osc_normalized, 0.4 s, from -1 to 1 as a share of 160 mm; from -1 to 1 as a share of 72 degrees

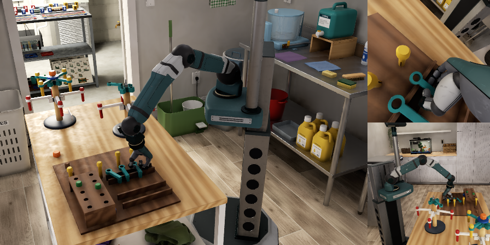R 397 446 33, 35 18 -92, -71 -59 -39, 5, tips 17 32 106, 18 59 108, 7 44 70. Base. Camera -40 1785 978, 15 -88 -46, -98 -17 0

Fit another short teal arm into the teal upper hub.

[-0.242, -0.187, 0.000, -0.008, -0.002, 0.002, 0.93, 0.000, 0.000, 0.000, 0.000, 0.000, 0.000, 0.000, 0.000, 0.000, 0.000, 0.000, 0.000]
